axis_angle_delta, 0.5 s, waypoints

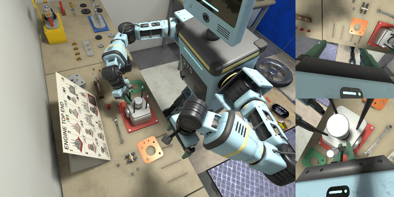R 458 -34 103, -34 34 -88, 70 71 0, 12. L 396 330 289, 0 0 -100, 0 -100 0, 110. Base. Camera 653 505 920, -30 -51 -81, -91 39 8

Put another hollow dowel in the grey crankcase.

right position: 0.0 0.1 1.8; rotation: 0.06 -0.94 -0.34 0.1; gripper: 2.0
left position: 0.0 0.0 0.0
